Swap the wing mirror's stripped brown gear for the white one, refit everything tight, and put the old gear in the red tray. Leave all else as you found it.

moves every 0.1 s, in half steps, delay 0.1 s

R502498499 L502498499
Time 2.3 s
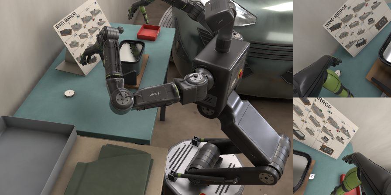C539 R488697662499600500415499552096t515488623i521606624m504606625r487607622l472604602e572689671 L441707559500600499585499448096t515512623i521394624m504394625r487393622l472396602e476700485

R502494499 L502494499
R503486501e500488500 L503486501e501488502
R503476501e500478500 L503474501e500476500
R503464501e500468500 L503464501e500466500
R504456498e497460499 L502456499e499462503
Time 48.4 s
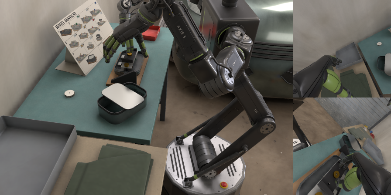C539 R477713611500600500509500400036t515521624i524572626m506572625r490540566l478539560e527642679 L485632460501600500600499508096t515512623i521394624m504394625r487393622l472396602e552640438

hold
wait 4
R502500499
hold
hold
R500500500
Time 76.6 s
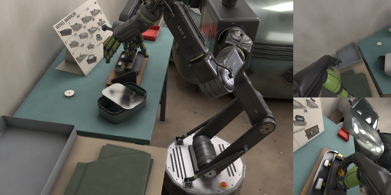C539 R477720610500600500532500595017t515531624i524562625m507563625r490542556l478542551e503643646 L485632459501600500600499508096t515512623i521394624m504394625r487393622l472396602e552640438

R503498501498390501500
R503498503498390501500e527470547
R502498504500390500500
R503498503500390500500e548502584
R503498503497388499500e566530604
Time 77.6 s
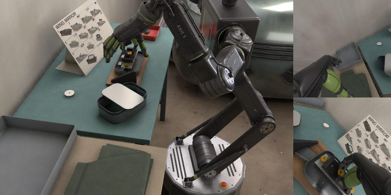C539 R477720611500600501401500485018t516530624i524563625m506564626r490543556l478542551e528640680 L485632460501600500600499508096t515512623i521394624m504394625r487393622l472396602e552640438

Rt500496500i500504500m500504500
Rm500503500
R501500502i500503500m500502500r500500503l500500502
R501500502500514500500r500498506l500499504
R501500502500556500500t500499500r500496505l501498506e477536488
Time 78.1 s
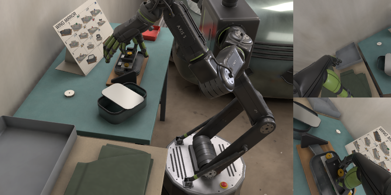C539 R477720611501600500407501464027t515525624i524568626m506568626r490543556l478542551e532640683 L485632460501600500600499508096t515512623i521394624m504394625r487393622l472396602e552640438

R503498501500594500500r500498505l500499504
R503498501503610501500r500501503
R500496500503612501500r500501503l500500502
R499498498503614501500r500500502
R500498500503614501500e433506414
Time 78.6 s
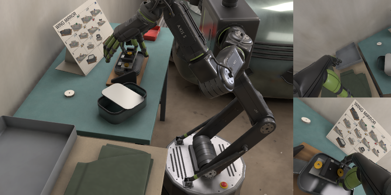C539 R477720611501600499408501540029t515525624i524569625m506569626r490541564l478540557e519646672 L485632460501600500600499508096t515512623i521394624m504394625r487393622l472396602e552640438

R503498501504612498500r500499501e445500415
R503498501504612498500l501499501e456484419
R503498501502612499500e465470421
R501496502503614501500e475470433
R501496502502614499500
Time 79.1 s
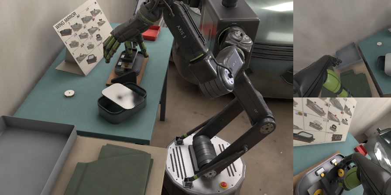C539 R477720611500600499488501599029t515525624i524569625m506569626r490540566l479539559e505644651 L485632460501600500600499508096t515512623i521394624m504394625r487393622l472396602e552640438

R501496502502612499500
R501498502500610500500
R501498502500610500500e500520504
R502500504500610500500
R502498504500610500500
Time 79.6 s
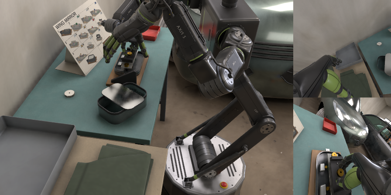C539 R477720610500600500581500559029t515525624i524569625m506569626r490540566l479539559e503647646 L485632460501600500600499508096t515512623i521394624m504394625r487393622l472396602e552640438

R503500503500610500500
R502498504501610502500
R502500505500612500500
R503498503500612500500t500504501i499495500m500494500
R503498503501610502500
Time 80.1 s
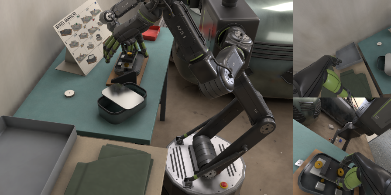C539 R477720611500600500592500460029t515525624i524569625m506569626r490540566l479539559e509651659 L485632460501600500600499508096t515512623i521394624m504394625r487393622l472396602e552640438

R503498501501610502500t500504500i500494500m500494500
R503498501501610502500t500506500i500499500m500499500
R503498503499596503500t500506499m500500499
R503498501496556502500t501507498i499496499m500495498
R502498499498518501500t502514495i499491497m500489495r500500498l500500498
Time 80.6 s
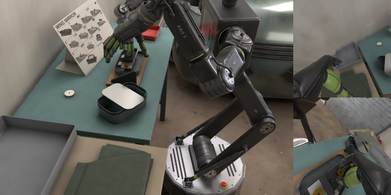C539 R477720611501600500516500401020t515530625i524565626m506565626r490540566l479539559e525650679 L485632460501600500600499508096t515512623i521394624m504394625r487393622l472396602e552640438

R502498499t502519493i498488496m499486494r500500497
Rt502518494i498490497m499488495l501500497
R503496501501486502500m500490496r500500497
R503496501499444503500m500491497r500500497l501501497
R501498502498406501500
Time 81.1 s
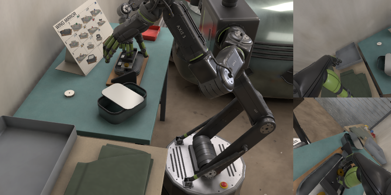C539 R477720611500600500512500401017t515531624i524563625m505562625r490540563l479539556e526650680 L485632460501600500600499508096t515512623i521394624m504394625r487393622l472396602e552640438

R500498500500390500500t501518494i499490497m500490496r500500497l500500498e432504425
R500496500500390500500t501519494i499489497l500500498
R503496501500390500500t501521493i498488496m500489495r500501497l500500498
R503498501500388500500l500501498
R501498502500388500500
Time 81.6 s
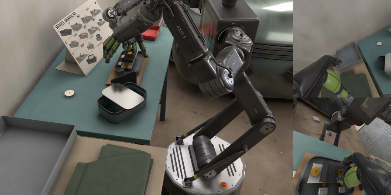C539 R477720611500600499588500453016t516531624i524563625m506562625r490540559l479540553e511652662 L485632460501600500600499508096t515512623i521394624m504394625r487393622l472396602e552640438

R501496502500388500500r500501499l500501499e468484433
R501496502501388502500
R501496502501388502500e484464454
R501498502500390500500r499501499l500501499
R501498502498390501500e497468484
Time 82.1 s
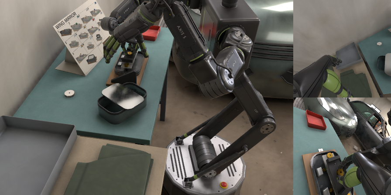C539 R477720610500600500585500553016t516531624i524563625m505562625r490541557l478541551e503647647 L485632459501600500600499508096t515512623i521394624m504394625r487393622l472396602e552640438

R502496504498390501500
R502496504500388500500
R502498504500390500500
R503498503498390501500
R502496504498390501500
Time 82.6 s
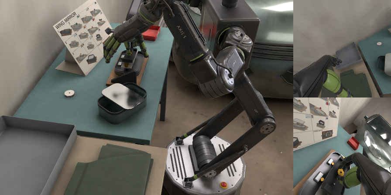C539 R477720610500600500497500600016t515531624i524562625m505562625r490542556l478542551e504639648 L485632459501600500600499508096t515512623i521394624m504394625r487393622l472396602e552640438

R502496504498390501500
R503496501498390501500e544498575
R503496501498388501500e560520596
R503496503498388501500e574532603
R502496504498392501500e582532597
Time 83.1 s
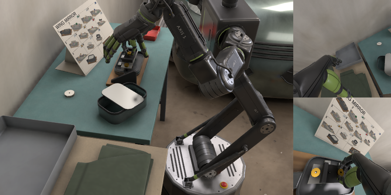C539 R477719610500600500412500548016t515531624i524562625m505562625r490542556l478542551e515638666 L485632460501600500600499508096t515512623i521394624m504394625r487393622l472396602e552640438

R502496504498398501500
R502498504498406501500
R501496502498440501500
R501496502497476499500
R500498500497496499500
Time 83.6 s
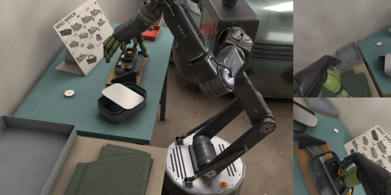C539 R477719611500600501406500465016t515531624i524562625m505562625r490542556l478542551e532641683 L485632460501600500600499508096t515512623i521394624m504394625r487393622l472396602e552640438

hold
R501498502
R501496502
R501482502
R499466498500502500500e506498504
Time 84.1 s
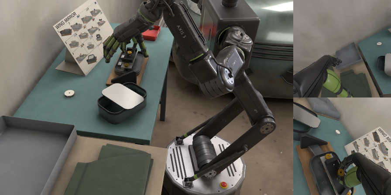C539 R477718611500600500407500464016t515531624i524562625m505562625r490542556l478542551e533641684 L485632460501600500600499508096t515512623i521394624m504394625r487393622l472396602e552640438

R488460488500504500500e493496494
R474466476500508500500e473484479
R451478458500516500500
R433492442500524500500
R421498430500528500500t502521492m501490496r500501500
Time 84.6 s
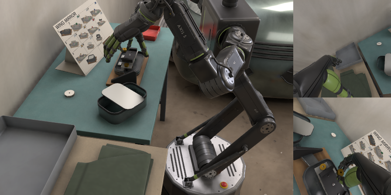C539 R469711604500600500404500472016t515531624i524562625m505562625r490542556l478542551e528638679 L485631460501600500600499508096t515512623i521394624m504394625r487393622l472396602e552640438

R414498424501528502500
R413498422501528502500
R414498424501530502500
R415496426501530502500
R418498427501528502500e456514382
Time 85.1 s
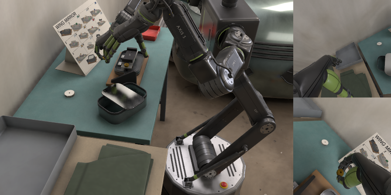C539 R445711583501600500400501499016t515531624i524562625m507562625r490543556l478542551e507638652 L485632460501600500600499508096t515512623i521394624m504394625r487393622l472396602e552640438

R429510437501524502500e469518389
R441522450501520502500
R460542469499514503500
R478558486499508503500
R491568500
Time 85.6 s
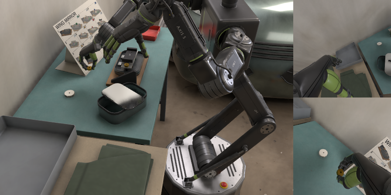C539 R429718569501600500401501517016t515531624i524562625m507562625r490543556l478542551e498645626 L485632459501600500600499508096t515512623i521394624m504394625r487393622l472396602e552640438

R499570503
R502566504
R503558501
R503544503
R503530503t503521493
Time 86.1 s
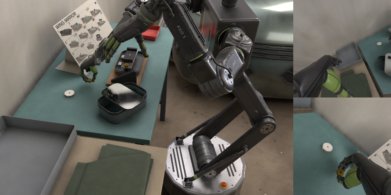C539 R429736568501600500402501518016t515531624i524562625m507562625r490543556l478542551e498656621 L485632460501600500600499508096t515512623i521394624m504394625r487393622l472396602e552640438

R502514504
hold
hold
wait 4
R502496504
hold
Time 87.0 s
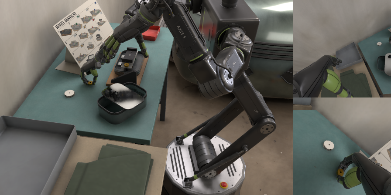C539 R429739569500600500402500518017t515531624i524562625m507562625r490543556l478542551e498659620 L485632460501600500600499508096t515512623i521394624m504394625r487393622l472396602e552640438

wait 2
R503500501
R503504501
R503508503
R503508503
R503508503
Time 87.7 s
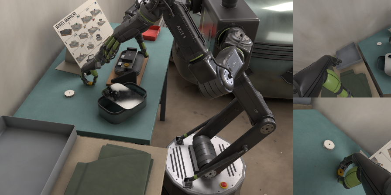C539 R429740569500600500402500518017t515531624i524562625m507562625r490543556l478542551e498659620 L485632460501600500600499508096t515512623i521394624m504394625r487393622l472396602e552640438

R503510503
R503498501
hold
R501498502
hold
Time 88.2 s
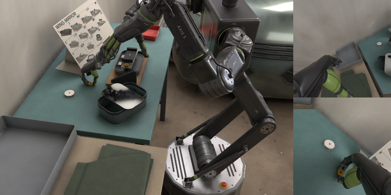C539 R429740569500600500402500518017t515531624i524562625m507562625r490543556l478542551e498660620 L485632460501600500600499508096t515512623i521394624m504394625r487393622l472396602e552640438

hold
hold
Rt502513496i499493498m499494498
Rt500502500i500499500m500499500
R502496504t500498500i500502500m500502500
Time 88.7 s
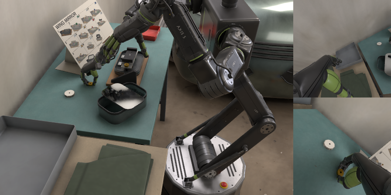C539 R429740569500600500402500518017t515530624i524562625m506562625r490543556l478542551e498660620 L485632460501600500600499508096t515512623i521394624m504394625r487393622l472396602e552640438

Rt500496500i500504500m501504500
Rt500494500i499507500m500508500r500499501l500499501
Rt500494500i499508500m500508500r500498504
Rt500496500i500504500m500505500l500499504
Rt500499500m500501500r500499507l501497505
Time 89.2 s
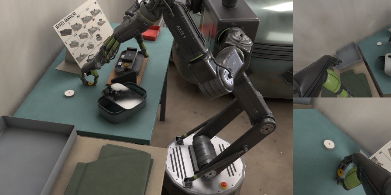C539 R429740569500600500402500518031t515524624i524570625m506570625r490542557l478541551e498659620 L485632460501600500600499508096t515512623i521394624m504394625r487393622l472396602e552640438

Rl501499506
Rr500500504
Rr500500502l500501503
R503498501r500500502l500500502
hold
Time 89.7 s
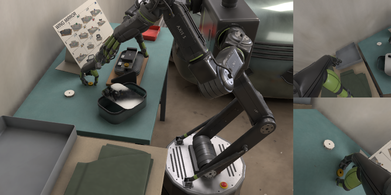C539 R429740569500600500402500518033t515523624i524571625m507571625r490541565l478540559e498659620 L485632460501600500600499508096t515512623i521394624m504394625r487393622l472396602e552640438

hold
R503478503t500498500i500502500m500501500
R503456501
R501438502
R501430502
R502426504
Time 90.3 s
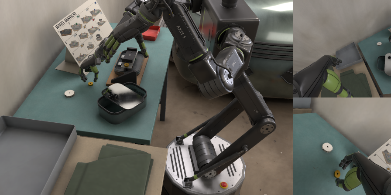C539 R429732569500600500402500518036t515521624i524573625m507572625r490541566l478539560e498655622 L485632460501600500600499508096t515512623i521394624m504394625r487393622l472396602e552640438

R503426503
R510428507
R519432518t500495500i500505500m500506500
R540450537t500486500i500514500m500514500
R562468556m500513500
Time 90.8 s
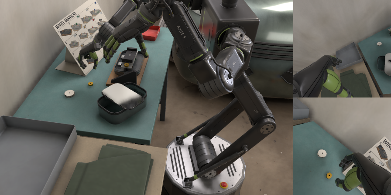C539 R430713570500600500402500518038t515520624i524574625m507573625r490541566l478539560e499643627 L485632459501600500600499508096t515512623i521394624m504394625r487393622l472396602e552640438

R579484570
R587494578
R592500580
R591500578
R589498577
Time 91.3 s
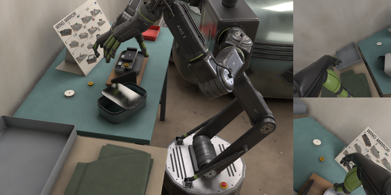C539 R451709588499600500402500518064t515507624i524586625m507586625r490541566l478539560e507636651 L485632460501600500600499508096t515512623i521394624m504394625r487393622l472396602e552640438

R586500576e553492580
R581500569
R571502563
R554514548
R536526532
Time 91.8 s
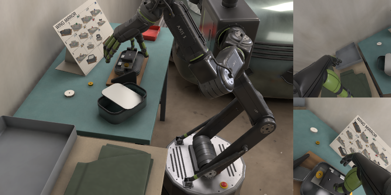C539 R473709607500600500402500518064t515507624i524586625m507586625r490541566l478539560e521635672 L485632460501600500600499508096t515512623i521394624m504394625r487393622l472396602e552640438

R521530517502500499500
R507524506
R503514501
R500506500
R503502501
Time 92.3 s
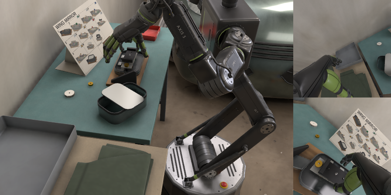C539 R477716611500600500402500518064t515507624i524586625m507586625r490541566l478539560e523639675 L485632460501600500600499508096t515512623i521394624m504394625r487393622l472396602e552640438

hold
hold
hold
R501510502t500501500i500499500m500499500
R501522502499502503500
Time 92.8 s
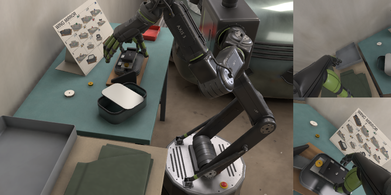C539 R477717611500600500402500518064t515507624i524586625m507586625r490541566l478539560e523640675 L485632460501600500600499508096t515512623i521394624m504394625r487393622l472396602e552640438

R503528501
R503524501
R503518501
R503512501t500505500i500495500m500495500
R502506499
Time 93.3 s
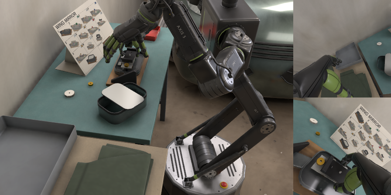C539 R477723611499600500402499519062t515508624i524586625m507585626r490541566l478539560e522643675 L485632460501600500600499508096t515512623i521394624m504394625r487393622l472396602e552640438

R502502499t500505500i500495500m500495500
R503500501t500504500i500495500m500499500
Rt501500500i500499500
Rt501508500i499496500m500495499r500500499l501500499
Rt501516498i499492499m500491498r500500497l501500497
Rt501522497i499489499m499488498
Rm499489498r500500497
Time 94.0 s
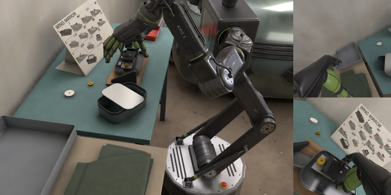C539 R477724611499600500402499519052t515514625i524581625m507581625r490541565l479539558e521644674 L485632460501600500600499508096t515512623i521394624m504394625r487393622l472396602e552640438

Rt501522496i499488498m499487497r500500497l501500498
Rl501501498
R503496501r500500497l500500498
R503484501i499488499r500500497l500500498
R503470501
R503460501r500501497l500501498e508476503
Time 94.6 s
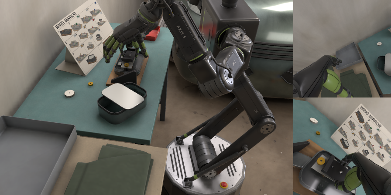C539 R477723611499600500402499518051t515514624i524580625m506580625r490540560l479540554e522643674 L485632460501600500600499508096t515512623i521394624m504394625r487393622l472396602e552640438

R500458500e507474501
R497460499
R494462496t501522496r500501499l500501499
R483466486
R468476473
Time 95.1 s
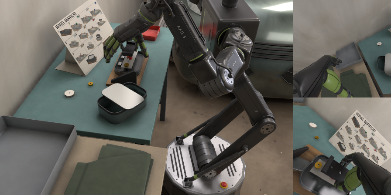C539 R477712610499600500402499519051t515514624i524580625m506580625r490541557l478541552e524638675 L485632460501600500600499508096t515512623i521394624m504394625r487393622l472396602e552640438

R448486455r499501499
R430494441
R419498431
R415498426501498502500e446496412
R414498424
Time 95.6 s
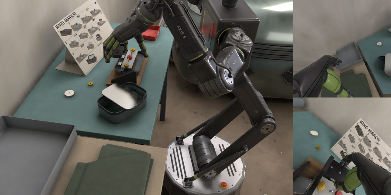C539 R461709597499600500402499519051t515514624i524579625m506580625r490543556l478541551e512635661 L485632460501600500600499508096t515512623i521394624m504394625r487393622l472396602e552640438

R415496426
R416498428
R419500431
R430512441
R444526453
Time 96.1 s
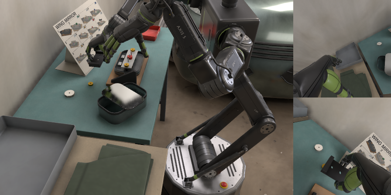C539 R438709577499600501402499518051t515514624i524579625m506580625r490543556l478541551e501638636 L485632459501600500600499508096t515512623i521394624m504394625r487393622l472396602e552640438

R464544472
R482560488
R496568500
R501570502
R502564504
